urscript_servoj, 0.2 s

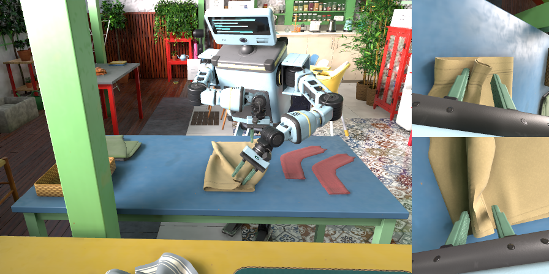R joints 104 -13 -96 98 77 -88 87, 284 150 41, 0 0 -100, 43 -90 0, 41. L joints 101 47 -90 82 -98 35 -123, 670 238 40, 53 -41 -75, 19 -80 57, 40. Torso joints 405. Base. Camera 1651 697 663, -78 -49 -38, -52 85 -2
servoj([1.8180, -0.2322, -1.6820, 1.7116, 1.3448, -1.5405, 1.5100]) # right
rq_move(160) # right
servoj([1.7649, 0.8220, -1.5752, 1.4387, -1.7056, 0.6166, -2.1488]) # left
rq_move(162) # left
set_torso([0.405])
set_base([0.000, 0.000, 0.0000])

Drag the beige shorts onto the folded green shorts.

servoj([1.8106, -0.2341, -1.6790, 1.7100, 1.3397, -1.5462, 1.5098]) # right
rq_move(153) # right
servoj([1.7649, 0.8253, -1.5749, 1.4428, -1.7056, 0.6177, -2.1484]) # left
rq_move(159) # left
set_base([0.000, 0.000, -0.0001])
